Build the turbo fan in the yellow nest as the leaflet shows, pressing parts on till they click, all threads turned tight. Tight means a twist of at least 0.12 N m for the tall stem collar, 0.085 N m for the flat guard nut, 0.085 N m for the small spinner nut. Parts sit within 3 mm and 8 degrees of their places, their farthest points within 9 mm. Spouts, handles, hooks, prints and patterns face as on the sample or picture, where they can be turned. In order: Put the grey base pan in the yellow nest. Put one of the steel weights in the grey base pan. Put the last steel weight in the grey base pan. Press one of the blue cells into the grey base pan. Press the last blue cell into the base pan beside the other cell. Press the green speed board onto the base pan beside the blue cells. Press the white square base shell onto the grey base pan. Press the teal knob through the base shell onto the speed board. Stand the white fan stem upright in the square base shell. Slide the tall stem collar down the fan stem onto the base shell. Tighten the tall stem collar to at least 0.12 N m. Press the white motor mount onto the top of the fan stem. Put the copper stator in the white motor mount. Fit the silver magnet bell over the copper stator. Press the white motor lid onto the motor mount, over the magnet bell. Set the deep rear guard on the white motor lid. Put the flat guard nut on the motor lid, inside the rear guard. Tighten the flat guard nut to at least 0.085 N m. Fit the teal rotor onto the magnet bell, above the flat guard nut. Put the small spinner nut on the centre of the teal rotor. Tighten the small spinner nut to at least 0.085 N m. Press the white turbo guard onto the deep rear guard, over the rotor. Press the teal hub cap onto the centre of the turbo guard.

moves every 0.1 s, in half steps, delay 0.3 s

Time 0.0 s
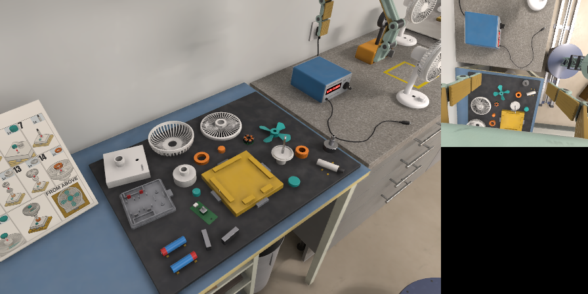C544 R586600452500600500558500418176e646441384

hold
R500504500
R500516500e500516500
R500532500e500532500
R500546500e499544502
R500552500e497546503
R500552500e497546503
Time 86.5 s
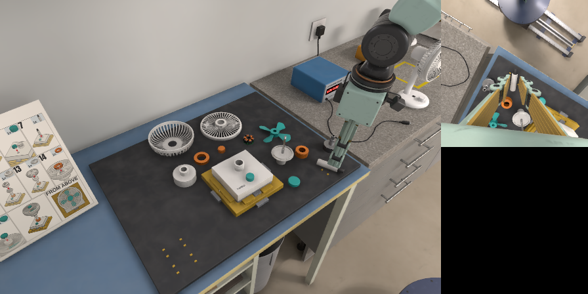C544 R579654401495600503449500414027e632468366

R501516498
hold
R499504502
hold
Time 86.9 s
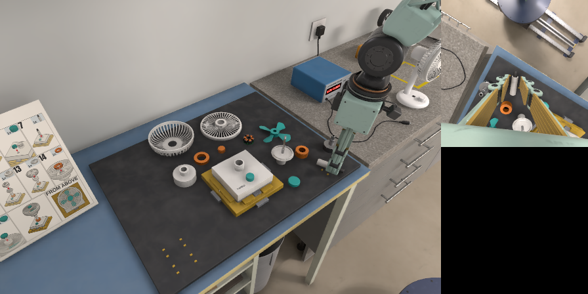C544 R579660401495600502449500414033e628471369

R500500500500500500475
R500500500
R500500500
hold
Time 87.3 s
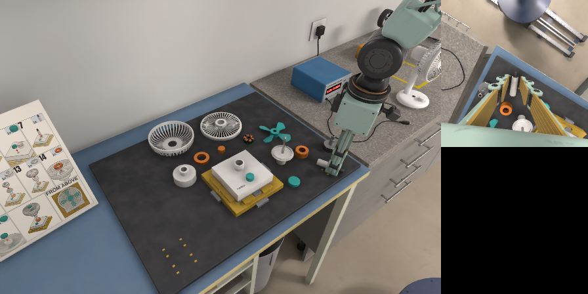C544 R579661401495600503449500414033e627471370

hold
hold
hold
hold
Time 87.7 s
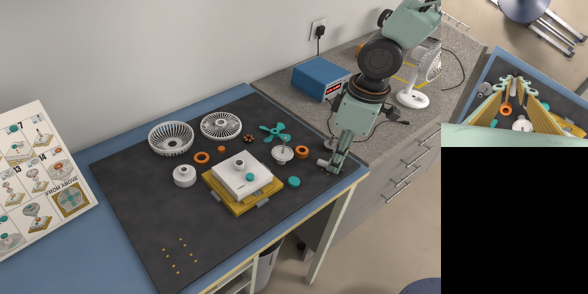C544 R579661401495600503449500414018e627471370

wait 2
R500492500
R497484500497502500500
R486466499490508502500
R471454497480514502500
R454440497466524504500
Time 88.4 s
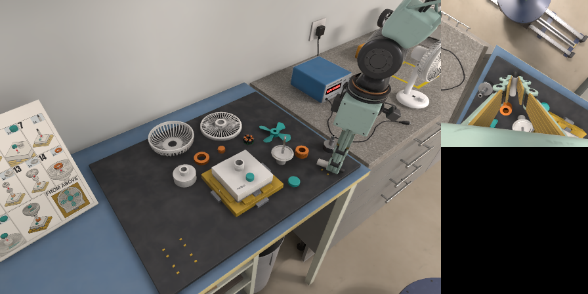C544 R579661401495600503449500414017e628471369

R436436497455534505500
R424430496447538506500
R420430495443540503500
R421430496440540501500
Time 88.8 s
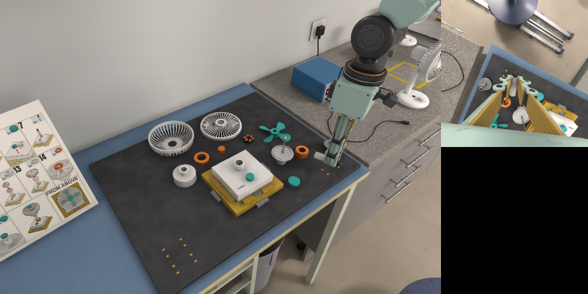C544 R574652401494599492440490420017e632469370

R421436496440538498500
R421450496438536494500
R420470495437534493500
R421490496436532490500
